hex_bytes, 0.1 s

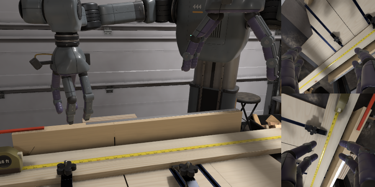R -185 249 664, 0 100 1, -56 -1 83, 66, tips 22 -42 176, 22 42 176, -22 42 176, -22 -42 176. L 191 103 554, 0 100 -1, -87 0 50, 151, tips 22 88 176, 22 -88 176, -22 -88 176, -22 88 176. Camera 449, 0 29 96, 100 -1 0

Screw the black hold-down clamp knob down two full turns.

88078F82E8068015EF90B8008008008008008008008008008008008008007FE8008008007FF000800800800800800800800800800800800800
